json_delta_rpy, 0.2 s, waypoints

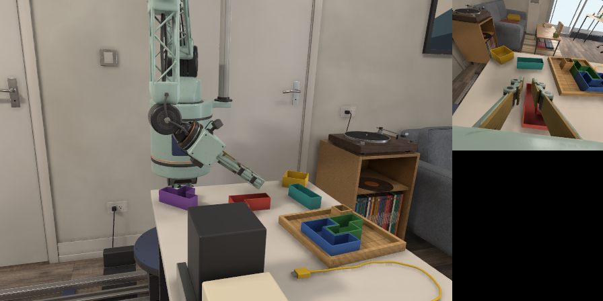R 658 129 89, 1 81 -59, 100 -1 0, 24. Camera 1596 -238 455, -93 27 -26, 27 96 3

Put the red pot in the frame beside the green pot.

{"arm": {"position": {"x": 1.0, "y": 18.4, "z": -34.0}, "rotation": {"roll": 0.3, "pitch": 0.1, "yaw": 0.7}}}
